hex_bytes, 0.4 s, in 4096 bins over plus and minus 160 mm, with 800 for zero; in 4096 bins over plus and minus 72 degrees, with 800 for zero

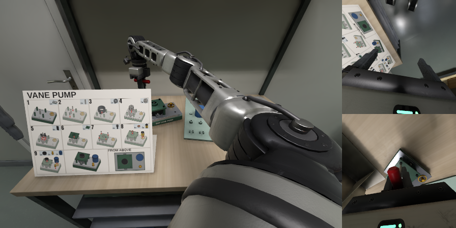R -147 271 581, -1 100 -5, 32 5 95, 17. L -309 149 105, 0 100 0, -62 0 -79, 110. Base. Head -52 36. Camera 438, 0 59 81, 100 0 0

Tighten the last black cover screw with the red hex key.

80A81880080481FA72FFF800800800800800800000800800800800800
